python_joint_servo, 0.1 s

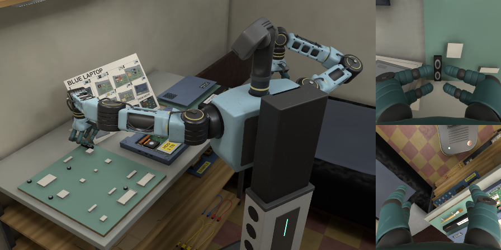R joints 111 85 -79 136 115 -110 -24, 300 -291 1043, 0 0 -100, 20 98 0, 112, tips 19 -66 131, 19 66 131, -19 66 131, -19 -66 131. L joints 96 54 -111 53 103 -78 -62, 552 485 857, 0 0 -100, -52 85 -1, 16, tips 19 16 109, 19 -16 109, -19 -16 109, -19 16 109. Torso joints 636. Base. Camera -769 718 1740, 74 -41 -53, -48 -88 0
right.servo_j([1.943, 1.487, -1.387, 2.365, 2.005, -1.924, -0.412])
right.gripper.move(0.112)
right.move_thumb(0.019, -0.066, 0.131)
right.move_index(0.019, 0.066, 0.131)
right.move_middle(-0.019, 0.066, 0.131)
right.move_ring(-0.019, -0.066, 0.131)
left.servo_j([1.669, 0.945, -1.943, 0.927, 1.801, -1.367, -1.074])
left.gripper.move(0.016)
left.move_thumb(0.019, 0.016, 0.109)
left.move_index(0.019, -0.016, 0.109)
left.move_middle(-0.019, -0.016, 0.109)
left.move_ring(-0.019, 0.016, 0.109)
torso.move(0.636)
base.move(0.000, 0.000, 0.000)

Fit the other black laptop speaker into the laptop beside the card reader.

left.servo_j([1.666, 0.943, -1.945, 0.926, 1.798, -1.365, -1.070])
left.gripper.move(0.015)
left.move_index(0.019, -0.015, 0.109)
left.move_middle(-0.019, -0.016, 0.110)
left.move_ring(-0.019, 0.015, 0.109)
